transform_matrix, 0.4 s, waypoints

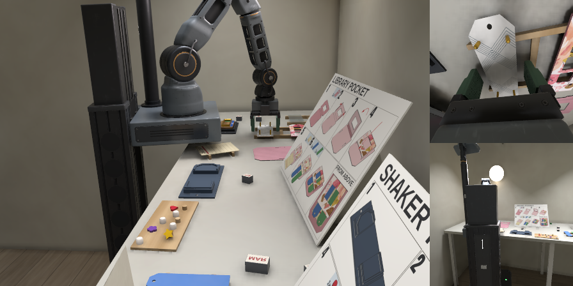R 356 104 29, 0 0 -100, 99 -17 0, 80. Base. Camera 120 -1320 401, 3 96 -28, 100 -5 -5
matrix: 0.168 0.986 0.000 0.356 0.986 -0.168 0.004 0.104 0.004 -0.001 -1.000 0.029; gripper: 0.080
base: 0.000 0.000 0.000

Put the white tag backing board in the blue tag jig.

matrix: 0.172 0.985 -0.001 0.355 0.985 -0.172 0.004 0.104 0.004 -0.001 -1.000 0.021; gripper: 0.070
